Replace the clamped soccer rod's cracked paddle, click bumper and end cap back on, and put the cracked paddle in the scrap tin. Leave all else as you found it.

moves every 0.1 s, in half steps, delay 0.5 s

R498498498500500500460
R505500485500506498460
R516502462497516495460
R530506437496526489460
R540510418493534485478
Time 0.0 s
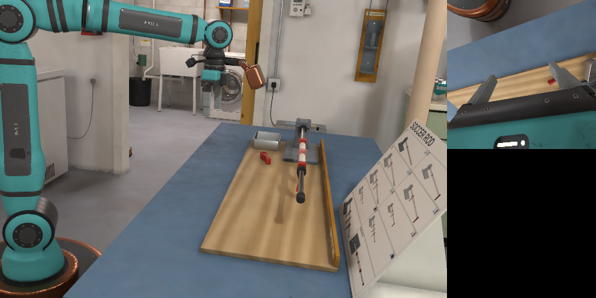C516 R493566579500600500525500597110

R543512405492538483500
R547512400490542484500
R548510398490542484500
R548510398490542484500
R548512398490542484500
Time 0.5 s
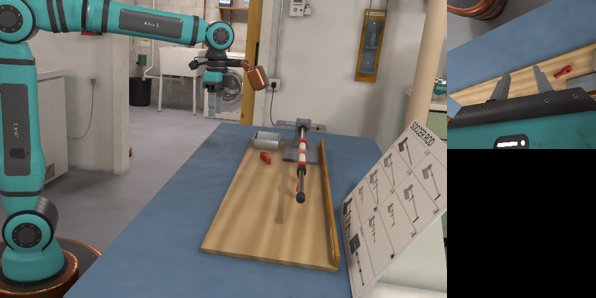C516 R496567572504600498535500594047

R548512398490542482500
R548512398490542482500
R548512398488542482500
R548510398488542484500
R548512398490542484500
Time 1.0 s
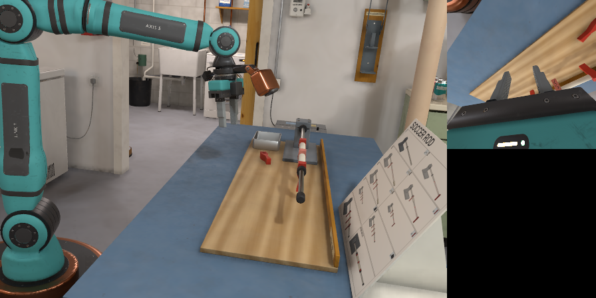C516 R507570551513599490562500579047

R548510398490542484500
R546510396490542482500
R546510398490542482500
R546512396490542484500
R546510398490542484500
